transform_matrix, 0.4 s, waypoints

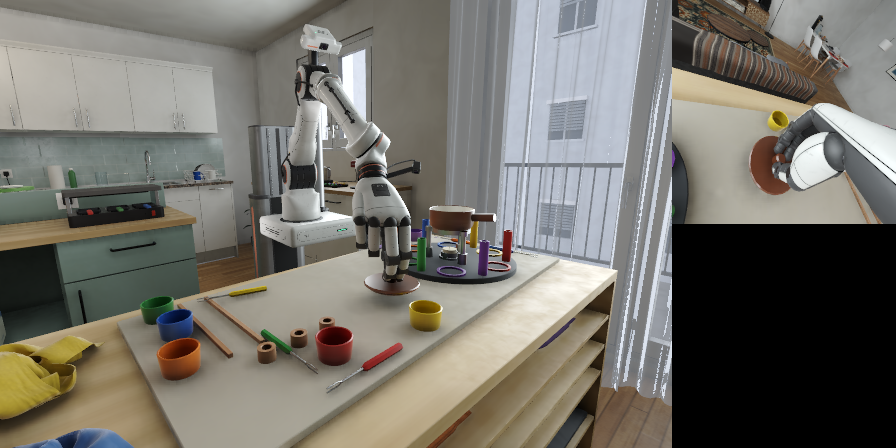R 738 -162 77, 0 0 -100, 87 -49 -1, 13, tips 22 51 176, 33 86 178, 9 84 177, -14 60 80, -31 60 72. Base. Camera 1232 -634 315, -81 55 -20, 57 82 -3
matrix: 0.486 0.874 -0.004 0.738 0.874 -0.486 0.003 -0.162 0.001 -0.005 -1.000 0.077; gripper: 0.013; thumb: 0.022 0.051 0.176; index: 0.033 0.086 0.178; middle: 0.009 0.084 0.177; ring: -0.014 0.060 0.080; little: -0.031 0.060 0.072
base: 0.000 0.000 0.000

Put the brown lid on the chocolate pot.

matrix: 0.400 0.916 -0.009 0.726 0.917 -0.400 0.005 -0.115 0.001 -0.011 -1.000 0.163; gripper: 0.000; thumb: 0.022 0.064 0.172; index: 0.032 0.079 0.176; middle: 0.009 0.078 0.175; ring: -0.015 0.061 0.080; little: -0.030 0.060 0.072
